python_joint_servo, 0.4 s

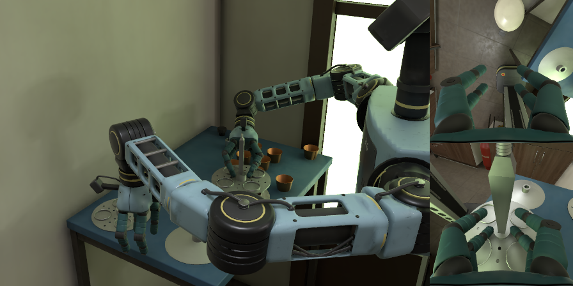R joints 42 79 -58 90 138 -78 -11, 411 -303 121, -7 81 -58, 100 9 0, 43, tips 19 -30 131, 19 29 131, -19 23 133, -19 -22 132. L joints 93 30 -86 76 -89 96 -43, 552 149 203, 0 0 -100, 0 -100 0, 49, tips 19 33 131, 19 -32 131, -19 -32 131, -19 32 131. Torso joints 690. Base. Camera 247 927 825, 17 -88 -45, -98 -19 0
right.servo_j([0.733, 1.385, -1.011, 1.570, 2.413, -1.357, -0.185])
right.gripper.move(0.043)
right.move_thumb(0.019, -0.030, 0.131)
right.move_index(0.019, 0.029, 0.131)
right.move_middle(-0.019, 0.023, 0.133)
right.move_ring(-0.019, -0.022, 0.132)
left.servo_j([1.618, 0.526, -1.497, 1.335, -1.555, 1.675, -0.759])
left.gripper.move(0.049)
left.move_thumb(0.019, 0.033, 0.131)
left.move_index(0.019, -0.032, 0.131)
left.move_middle(-0.019, -0.032, 0.131)
left.move_ring(-0.019, 0.032, 0.131)
torso.move(0.690)
base.move(0.000, 0.000, 0.000)

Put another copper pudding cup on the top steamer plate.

right.servo_j([0.782, 1.431, -0.964, 1.447, 2.415, -1.517, -0.199])
right.gripper.move(0.061)
right.move_thumb(0.019, -0.039, 0.131)
right.move_index(0.019, 0.038, 0.131)
right.move_middle(-0.019, 0.040, 0.131)
right.move_ring(-0.019, -0.039, 0.131)
left.move_thumb(0.019, 0.032, 0.131)
left.move_index(0.019, -0.033, 0.131)
left.move_middle(-0.019, -0.033, 0.131)
left.move_ring(-0.019, 0.033, 0.131)
